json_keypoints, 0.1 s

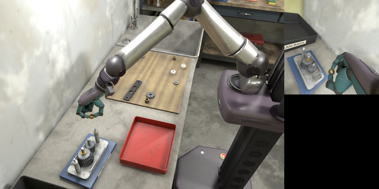R 658 276 1029, -6 16 -99, 94 33 0, 8, tips 17 30 106, 18 61 108, 7 44 68, -10 41 60, -22 41 55. Base. Camera 357 810 1697, 13 -72 -68, -98 -20 1
{"arm": {"points": [665.0, 256.7, 1147.0, 644.8, 271.3, 1028.8, 670.9, 280.5, 1028.7], "thumb": [17.5, 30.0, 106.4], "index": [18.2, 61.0, 108.0], "middle": [6.6, 44.3, 67.5], "ring": [-10.3, 41.0, 60.4], "little": [-21.8, 40.5, 54.9]}, "base": [0.0, 0.0, 0.000]}

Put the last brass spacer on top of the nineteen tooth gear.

{"arm": {"points": [668.4, 299.0, 1135.9, 648.2, 312.3, 1017.7, 670.7, 322.5, 1017.6], "thumb": [17.1, 30.8, 105.7], "index": [18.3, 57.5, 106.7], "middle": [6.6, 44.3, 67.1], "ring": [-10.4, 41.2, 60.2], "little": [-21.4, 40.5, 55.2]}, "base": [-0.2, 0.0, 0.000]}
